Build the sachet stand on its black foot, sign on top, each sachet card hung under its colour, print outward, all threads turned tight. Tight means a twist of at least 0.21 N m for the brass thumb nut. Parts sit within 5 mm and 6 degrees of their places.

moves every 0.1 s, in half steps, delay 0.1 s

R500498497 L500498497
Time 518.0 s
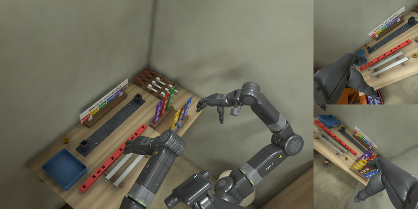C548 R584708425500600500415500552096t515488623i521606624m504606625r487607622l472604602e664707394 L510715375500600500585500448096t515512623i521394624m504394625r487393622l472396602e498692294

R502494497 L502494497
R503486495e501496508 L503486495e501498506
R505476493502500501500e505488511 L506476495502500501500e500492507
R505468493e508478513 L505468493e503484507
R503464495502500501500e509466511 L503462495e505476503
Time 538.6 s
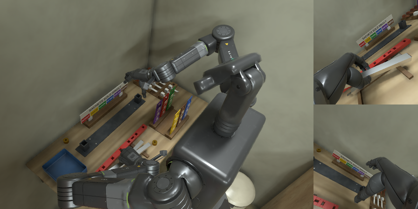C548 R498708459486599510421483559096t515488623i521606624m504606625r487607622l472604602e590645481 L494759396480594528563534430015t514470624i524440626m507439625r490459557l478459552e455695328

L465466509496524532500e485474491
L465466509496524532500e485476483
L464464510496524532500r500499499e484472485
L465466509494522531500e485474483
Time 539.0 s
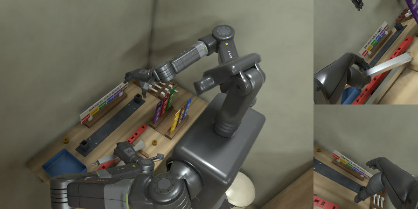C548 R498708459486599510421483559096t515488623i521606624m504606625r487607622l472604602e590645481 L487752398464588529541544420015t515470624i524440626m507439625r490458556l478458551e452690326

L464466510496522532500e486476479
L465466509496524532500e488480470
L465466509496524532500e487478467
L467468507496524532500e489480466
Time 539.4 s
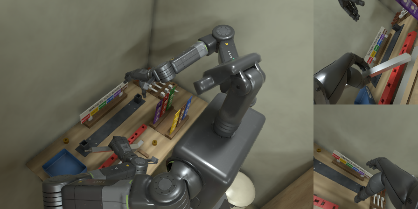C548 R498708459486599510421483559096t515488623i521606624m504606625r487607622l472604602e590645481 L479745401450580534517547414015t515470624i524440626m507439625r490457556l478458551e449685320

L467468507496522532500e490480467
L467470507496522532500e489476471
L467470507494524534500e490476470
L469474507494524534500e492478468
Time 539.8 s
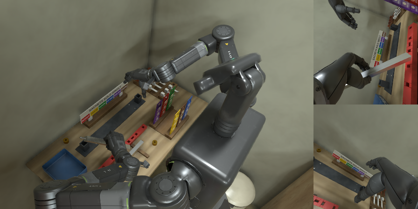C548 R498708459486599510421483559096t515488623i521606624m504606625r487607622l472604602e590645481 L472739403438568540492545411015t515470624i524440626m507439625r490457556l478458551e447680314

L469476507494524531500e494476472
L469476507496522532500e496482469
L472480506496522532500e495482474
L469478507496524532500e496480472
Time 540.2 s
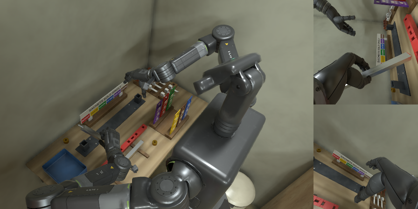C548 R498708459486599510421483559096t515488623i521606624m504606625r487607622l472604602e590645481 L465734406432554549468538413015t515470624i524440626m507440625r490457556l478458551e446676309

L463476509494524531500e497480468
L455474513494524531500
L444472517494524534500
L440474522494522534500
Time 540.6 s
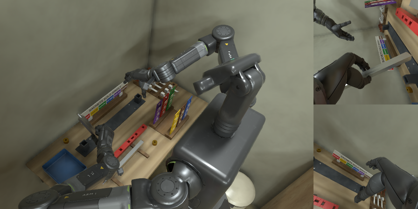C548 R498708459486599510421483559096t515488623i521606624m504606625r487607622l472604602e590645481 L456729409430540559446525419015t515470624i524440626m507440625r490457556l478458551e445671303

L444484523496522532500
L450492522494524531500e498484503
L454498517494524531500e497482508
L461506515495520526500e499496512
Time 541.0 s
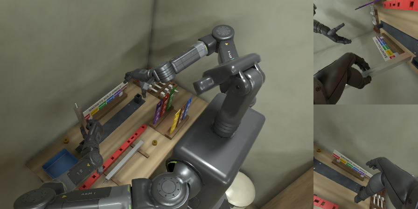C548 R498708459486599510421483559096t515488623i521606624m504606625r487607622l472604602e590645481 L445727414433527569430508429015t515470624i524440626m507440625r490457556l478458551e444667304

L473520512497514520500e500510513
L485522506499508512500
L496512502t504481494r500499500
hold
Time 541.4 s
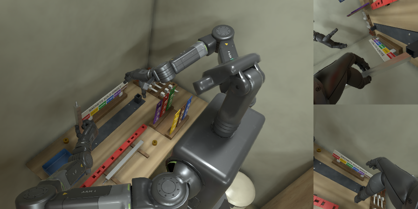C548 R498708459486599510421483559096t515488623i521606624m504606625r487607622l472604602e590645481 L441730417435522573425500434015t515470624i524440626m507440625r490457556l478458551e444668305

L501496498
hold
hold
hold
hold
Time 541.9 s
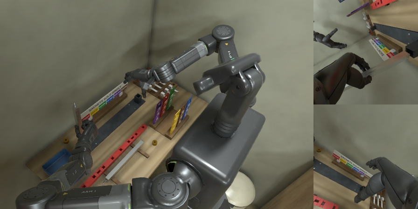C548 R498708459486599510421483559096t515488623i521606624m504606625r487607622l472604602e590645481 L441730417435522573425500434015t516470624i524440626m507440625r490457556l478458551e444668305

L502496501
hold
L503496500t501481494m499506498
hold
hold
